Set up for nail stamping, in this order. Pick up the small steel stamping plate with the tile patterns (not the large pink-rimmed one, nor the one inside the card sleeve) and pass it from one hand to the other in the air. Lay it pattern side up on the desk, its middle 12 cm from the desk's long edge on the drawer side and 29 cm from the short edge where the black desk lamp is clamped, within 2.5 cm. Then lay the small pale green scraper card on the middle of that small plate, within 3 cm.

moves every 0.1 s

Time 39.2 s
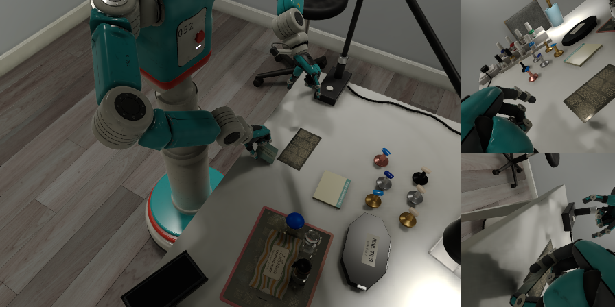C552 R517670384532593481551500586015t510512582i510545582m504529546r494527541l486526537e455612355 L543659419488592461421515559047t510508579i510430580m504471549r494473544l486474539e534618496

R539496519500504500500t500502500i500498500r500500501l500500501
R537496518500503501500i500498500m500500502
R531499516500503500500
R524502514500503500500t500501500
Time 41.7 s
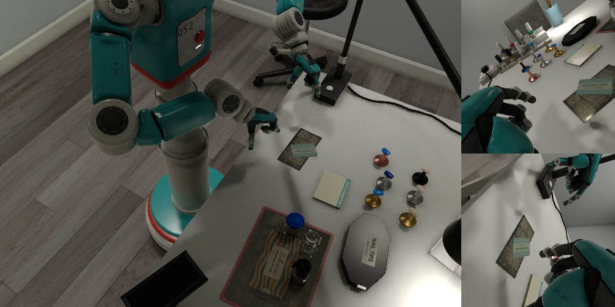C552 R516656381522593472579500561047t510492581i510569582m504529549r494527544l486526539e447620357 L543658419488591461421515559047t510508579i510430580m504471549r494473544l486474539e534618496

R491495494500504500500
R497498499
hold
hold
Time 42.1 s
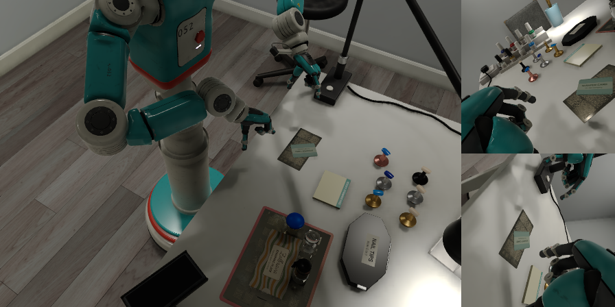C552 R514655379521593471582500558047t510492581i510569582m504529549r494527544l486526539e444620357 L543659419488591461421515559047t510508579i510430580m504471549r494473544l486474539e534618496

hold
hold
hold
hold
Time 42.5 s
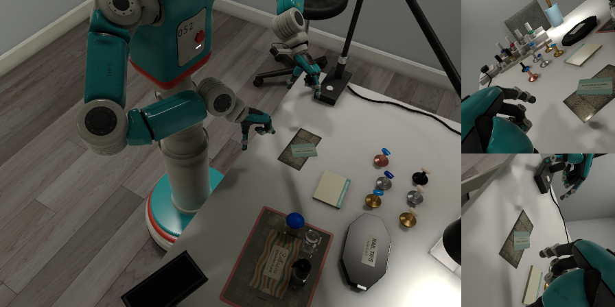C552 R514655379521593471581500558047t510492581i510569582m504529549r494527544l486526539e444620357 L543659419488591461421515559047t510508579i510430580m504471549r494473544l486474539e534618496

hold
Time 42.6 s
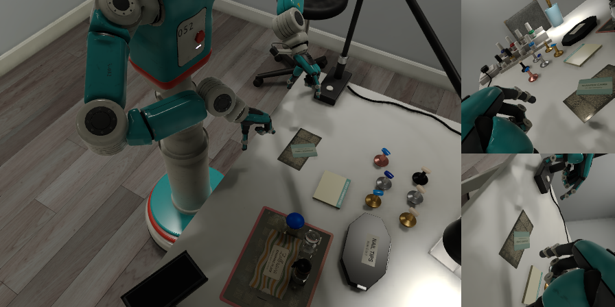C552 R514655379521593471581500558047t510492581i510569582m504529549r494527544l486526539e444620357 L543659419488591461421515559047t510508579i510430580m504471549r494473544l486474539e534618496

hold
hold
hold
hold
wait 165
done
